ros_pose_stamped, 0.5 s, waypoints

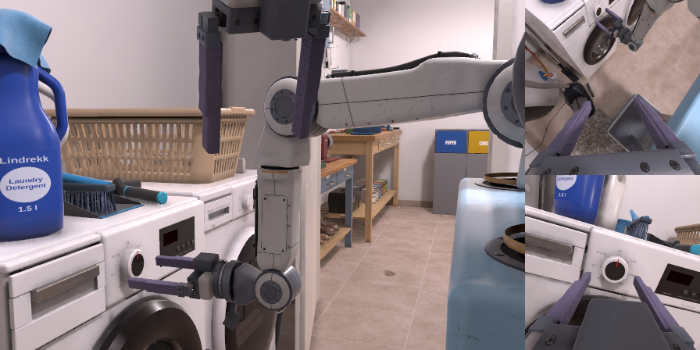R 882 -287 762, 100 1 0, 1 -98 18, 80. L 538 57 1026, 22 -38 -90, -69 -71 13, 80. Camera 360 516 1040, 35 -93 -11, -94 -35 0
right_pose: {position: {x: 0.8816, y: -0.2873, z: 0.7623}, orientation: {x: 0.704, y: 0.066, z: 0.705, w: 0.059}}
right_gripper: {position: 0.0800}
left_pose: {position: {x: 0.5377, y: 0.0574, z: 1.0264}, orientation: {x: 0.907, y: -0.356, z: 0.176, w: 0.139}}
left_gripper: {position: 0.0800}

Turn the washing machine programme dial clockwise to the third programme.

right_pose: {position: {x: 0.9094, y: -0.2887, z: 0.7692}, orientation: {x: 0.704, y: 0.066, z: 0.705, w: 0.059}}
left_pose: {position: {x: 0.5376, y: 0.0575, z: 1.0264}, orientation: {x: 0.907, y: -0.356, z: 0.176, w: 0.140}}
